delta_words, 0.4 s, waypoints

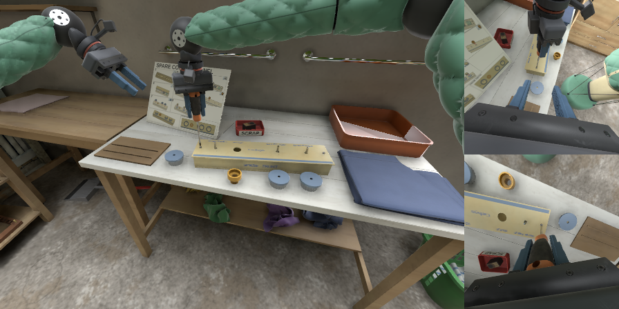R -115 247 571, 0 100 0, -94 0 -34, 33. L -283 167 569, 71 71 -6, -9 0 -100, 44. Base. Camera 440, 0 59 81, 100 0 0

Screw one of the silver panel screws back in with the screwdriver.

R right 3 down 1 away 2 ccw 54 close 33 L down 1 tipaway 0 B500500500
